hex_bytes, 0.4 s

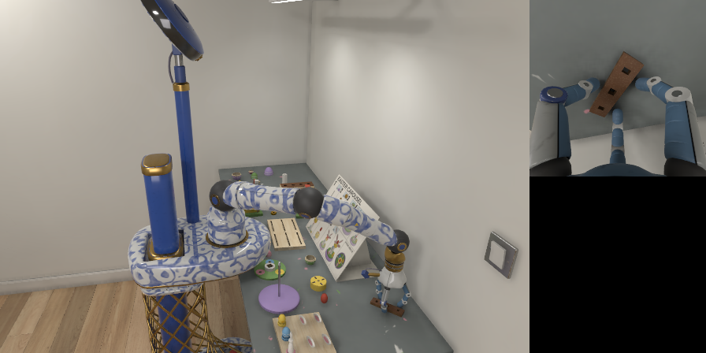R 424 935 1083, 0 100 1, 59 -1 81, 59, tips 0 -38 146, 32 19 147, -32 19 146. Base. Camera 953, 0 39 92, 100 1 0

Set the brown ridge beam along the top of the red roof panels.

8067F785380080080095A800800800800800800800800800800800800
